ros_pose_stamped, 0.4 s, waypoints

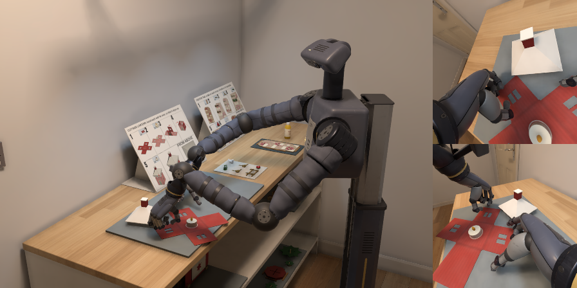R 584 57 43, -28 57 -77, 90 43 -1, 69, tips 14 -10 123, 14 104 124, 6 44 74, -10 40 66, -22 39 60. L 632 209 34, -21 -9 -97, -93 -30 23, 18, tips 17 -24 106, 17 -70 107, 6 -43 74, -10 -40 66, -21 -39 60. Camera 403 1693 903, 3 -94 -35, -100 -4 0
right_pose: {position: {x: 0.5835, y: 0.0568, z: 0.0430}, orientation: {x: -0.501, y: -0.796, z: -0.178, w: 0.289}}
right_gripper: {position: 0.0692}
right_thumb: {thumb_x: 0.0142, thumb_y: -0.0102, thumb_z: 0.1234}
right_index: {index_x: 0.0141, index_y: 0.1041, index_z: 0.1241}
right_middle: {middle_x: 0.0064, middle_y: 0.0438, middle_z: 0.0739}
right_ring: {ring_x: -0.0095, ring_y: 0.0405, ring_z: 0.0657}
right_little: {little_x: -0.0217, little_y: 0.0388, little_z: 0.0597}
left_pose: {position: {x: 0.6318, y: 0.2087, z: 0.0336}, orientation: {x: 0.805, y: -0.582, z: -0.056, w: 0.099}}
left_gripper: {position: 0.0176}
left_thumb: {thumb_x: 0.0167, thumb_y: -0.0242, thumb_z: 0.1061}
left_index: {index_x: 0.0169, index_y: -0.0701, index_z: 0.1075}
left_middle: {middle_x: 0.0062, middle_y: -0.0435, middle_z: 0.0741}
left_ring: {ring_x: -0.0101, ring_y: -0.0401, ring_z: 0.0661}
left_little: {little_x: -0.0213, little_y: -0.0392, little_z: 0.0596}

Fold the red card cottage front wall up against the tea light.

right_pose: {position: {x: 0.5831, y: 0.0585, z: 0.0430}, orientation: {x: -0.505, y: -0.793, z: -0.179, w: 0.290}}
right_gripper: {position: 0.0671}
right_thumb: {thumb_x: 0.0148, thumb_y: -0.0085, thumb_z: 0.1239}
right_index: {index_x: 0.0146, index_y: 0.1022, index_z: 0.1245}
right_middle: {middle_x: 0.0064, middle_y: 0.0438, middle_z: 0.0731}
right_ring: {ring_x: -0.0096, ring_y: 0.0406, ring_z: 0.0644}
right_little: {little_x: -0.0215, little_y: 0.0387, little_z: 0.0597}
left_pose: {position: {x: 0.6313, y: 0.2087, z: 0.0328}, orientation: {x: 0.805, y: -0.582, z: -0.055, w: 0.099}}
left_gripper: {position: 0.0178}
left_thumb: {thumb_x: 0.0165, thumb_y: -0.0242, thumb_z: 0.1056}
left_index: {index_x: 0.0169, index_y: -0.0702, index_z: 0.1074}
left_middle: {middle_x: 0.0061, middle_y: -0.0438, middle_z: 0.0742}
left_ring: {ring_x: -0.0102, ring_y: -0.0404, ring_z: 0.0660}
left_little: {little_x: -0.0212, little_y: -0.0392, little_z: 0.0590}
